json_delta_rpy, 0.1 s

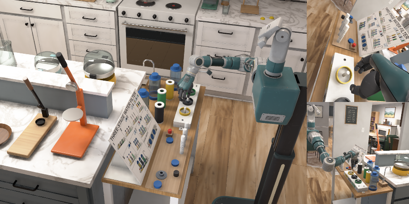R 433 -263 991, 0 0 -100, 50 87 0, 37, tips 15 21 125, 24 73 126, 6 73 125, -10 40 65, -21 39 58. Base. Camera 415 1377 2185, 10 -79 -60, -99 -14 2

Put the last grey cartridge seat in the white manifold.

{"arm": {"position": {"x": 3.9, "y": 23.0, "z": 0.6}, "rotation": {"roll": 0.2, "pitch": 0.0, "yaw": -1.1}, "ring": {"ring_x": 0.0, "ring_y": 0.1, "ring_z": 0.9}}}
